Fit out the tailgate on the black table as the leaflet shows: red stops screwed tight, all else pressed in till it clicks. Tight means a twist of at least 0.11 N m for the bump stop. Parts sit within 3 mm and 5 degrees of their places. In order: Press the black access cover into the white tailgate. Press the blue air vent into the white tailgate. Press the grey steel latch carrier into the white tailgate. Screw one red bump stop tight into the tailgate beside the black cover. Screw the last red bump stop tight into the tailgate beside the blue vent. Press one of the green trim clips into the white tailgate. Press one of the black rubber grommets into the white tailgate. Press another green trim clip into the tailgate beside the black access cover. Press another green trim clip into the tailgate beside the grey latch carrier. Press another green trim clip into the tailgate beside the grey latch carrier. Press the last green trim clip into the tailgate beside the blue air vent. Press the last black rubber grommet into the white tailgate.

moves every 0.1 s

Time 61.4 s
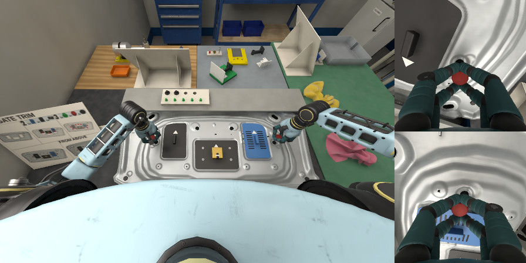C565 R602653314500600499519499402000t519495630i519506630m481505630r481494630e625561251 L443653312500600500414500449000t519505630i519493630m481494630r481506630e403604247 E500564

hold
hold
R500499498
R501500496 L500501499
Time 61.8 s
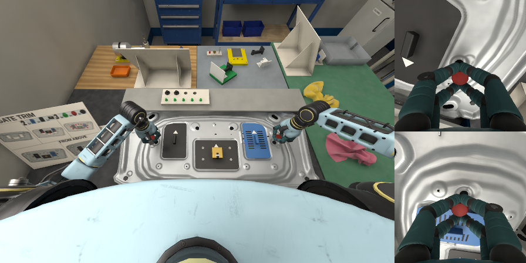C565 R603653314500600500519500402000t519495630i519506630m481505630r481494630e625561251 L443653312500600500414500449000t519505630i519493630m481494630r481506630e403604248 E500564

R502501494 L501501498
R502501493 L501501498
R502501492 L501501497
R501502494 L500503497
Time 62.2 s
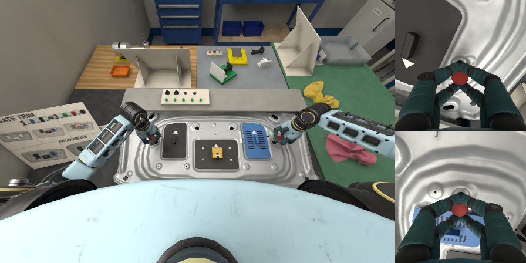C565 R603653312500600500519500402000t519495630i519506630m481505630r481494630e626560250 L444653311500600500414500449000t519505630i519493630m481494630r481506630e403604247 E500564

R501504496 L500505498
R500506498 L500506499
R500506499 L500506499
R499506499 L500506499
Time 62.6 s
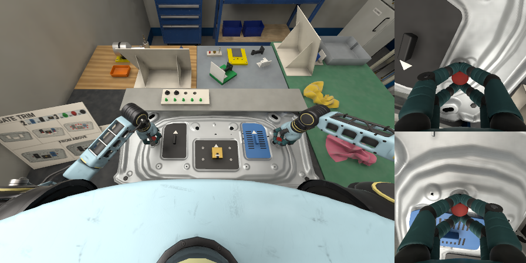C565 R604656312500600499519499402000t519495630i519506630m481505630r481494630e626560250 L444655311500600500414499449000t519505630i519493630m481494630r481506630e403604247 E500564

R499506499 L499507499
R499506499 L499507499
R499506499 L499507499
R499506499 L499506499
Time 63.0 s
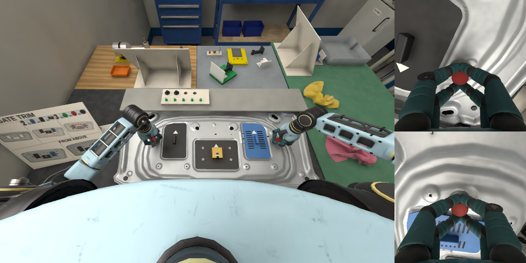C565 R604658312500600499519499402000t519495630i519506630m481505630r481494630e625561251 L444658311500600500414500449000t519505630i519493630m481494630r481506630e403605247 E500564

R500505499 L499506499
R500504499 L499505499
hold
Rt499509496i500486493m500487493r500514493
